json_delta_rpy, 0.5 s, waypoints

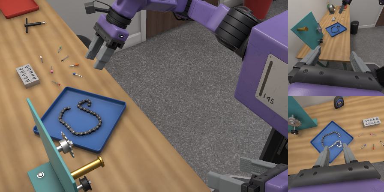R 414 -451 173, 61 -4 -79, -6 -100 0, 44. L 396 53 219, 19 -86 -47, -93 -1 -36, 94. Camera 724 232 766, -41 -58 -71, -81 58 -1

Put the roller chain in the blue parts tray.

{"right": {"position": {"x": 0.5, "y": -0.5, "z": 2.0}, "rotation": {"roll": 0.1, "pitch": -0.6, "yaw": -0.1}}, "left": {"position": {"x": 0.4, "y": 0.0, "z": -0.2}}}
